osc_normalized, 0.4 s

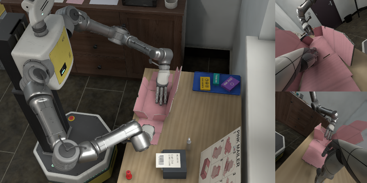R 574 -216 766, 0 13 -99, 9 99 13, 26, tips 15 21 122, 17 80 124, 6 47 80, -11 44 72. L 596 144 712, 3 -14 -99, -5 99 -14, 36, tips 32 -109 95, 29 -156 104, 5 -167 109, -19 -157 105. Base. Camera 806 -1146 2259, -17 63 -76, 98 19 -6

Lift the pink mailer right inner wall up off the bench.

[0.001, 0.060, -0.127, 0.000, 0.000, 0.000, 0.51, 0.000, 0.000, 0.000, 0.000, 0.000, 0.000, 0.000, 0.000, 0.000, 0.000, 0.000, 0.000, 0.000, 0.000, 0.000, 0.000, 0.000, 0.000, 0.60, 0.000, 0.000, 0.000, -0.001, 0.004, 0.000, 0.000, 0.000, 0.000, 0.000, 0.000, 0.000, 0.000, 0.000, 0.000]
